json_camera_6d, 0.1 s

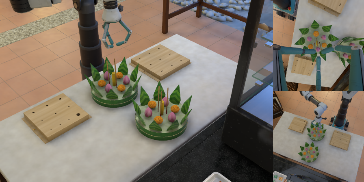R -101 -188 1565, 4 83 55, 54 45 -71, 20, tips 0 -17 168, 14 8 167, -14 8 167. Base. Camera 1056, -1 -78 -62
{"arm": {"position": [-0.101, -0.188, 1.565], "rotation": [0.841, -0.327, 0.431, 0.539, 0.446, -0.714], "gripper": 0.020, "thumb": [0.000, -0.017, 0.168], "index": [0.014, 0.008, 0.167], "middle": [-0.014, 0.008, 0.167]}, "base": [0.000, 0.000, 0.000]}

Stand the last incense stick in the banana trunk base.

{"done": true}
